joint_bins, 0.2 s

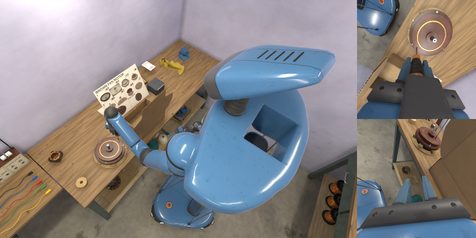R joints 6 -37 114 58 -54 61, 319 -89 128, 55 63 -55, 81 -26 52, 30. L joints -8 27 88 0 -114 126, 581 150 240, 2 0 -100, 88 48 1, 30. Torso joints 824. Base. Camera -8 502 1380, 25 -51 -83, -80 -58 11

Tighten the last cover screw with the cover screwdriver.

128 128 128 128 128 128 82 125 122 134 128 128 195 0 128 128 128 128
